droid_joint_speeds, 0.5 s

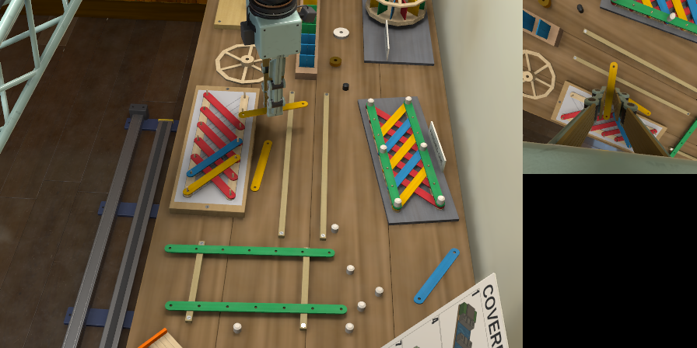R joints -59 48 87 0 44 41, 483 756 94, 1 1 -100, 31 -95 -1, 17. Torso joints 154. Camera 554 -378 1079, -6 68 -73, 100 8 0

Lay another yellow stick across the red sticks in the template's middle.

[-0.11, -0.14, 0.35, 0.00, -0.21, -0.57, 0.91, 0.000]
